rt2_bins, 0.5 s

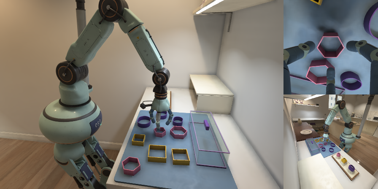R 441 -35 71, 0 0 -100, 11 99 0, 64, tips 0 -40 146, 35 20 146, -35 20 146. Base. Camera 476 -740 525, -16 91 -38, 99 17 -2

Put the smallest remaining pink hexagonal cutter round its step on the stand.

0 128 128 104 128 128 126 139 128 128 128 128 128 128 128 128 128 128 128 128
